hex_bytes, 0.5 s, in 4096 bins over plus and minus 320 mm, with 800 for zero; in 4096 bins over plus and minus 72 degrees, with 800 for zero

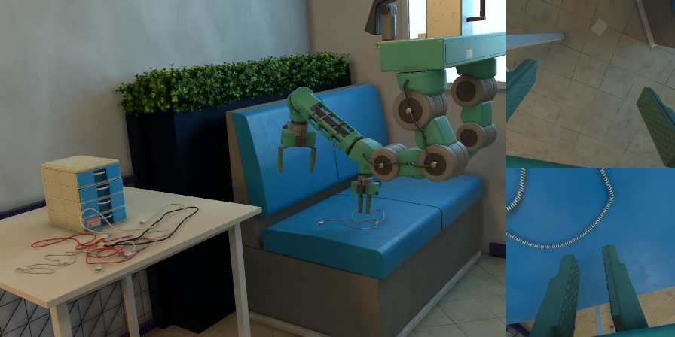R 417 734 2226, -11 98 -15, 77 -2 -64, 24. L 115 425 1852, -13 99 11, 97 11 21, 104. Base. Camera 1279, -2 22 98, 100 8 0

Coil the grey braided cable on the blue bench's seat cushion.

7D774681978D8A52A9C43800800800800800800000800800800
